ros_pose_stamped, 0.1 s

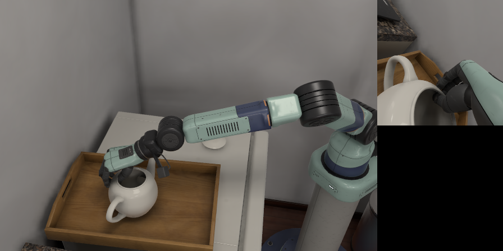R 797 -232 106, 25 -23 -94, 90 -31 32, 0, tips 16 41 124, 20 55 125, 4 50 125, -12 43 119, -28 50 109. Camera 1049 524 975, -43 -63 -65, -83 56 0
pose: {position: {x: 0.7969, y: -0.2321, z: 0.1064}, orientation: {x: 0.809, y: 0.561, z: 0.037, w: 0.170}}
gripper: {position: 0.0000}
thumb: {thumb_x: 0.0159, thumb_y: 0.0413, thumb_z: 0.1237}
index: {index_x: 0.0203, index_y: 0.0551, index_z: 0.1252}
middle: {middle_x: 0.0039, middle_y: 0.0503, middle_z: 0.1252}
ring: {ring_x: -0.0118, ring_y: 0.0433, ring_z: 0.1193}
little: {little_x: -0.0280, little_y: 0.0497, little_z: 0.1091}

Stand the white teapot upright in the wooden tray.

pose: {position: {x: 0.7970, y: -0.2320, z: 0.1042}, orientation: {x: 0.810, y: 0.562, z: 0.034, w: 0.165}}
thumb: {thumb_x: 0.0141, thumb_y: 0.0683, thumb_z: 0.1107}
index: {index_x: 0.0197, index_y: 0.0360, index_z: 0.1162}
middle: {middle_x: 0.0049, middle_y: 0.0410, middle_z: 0.1207}
ring: {ring_x: -0.0109, ring_y: 0.0420, ring_z: 0.1191}
little: {little_x: -0.0279, little_y: 0.0497, little_z: 0.1091}
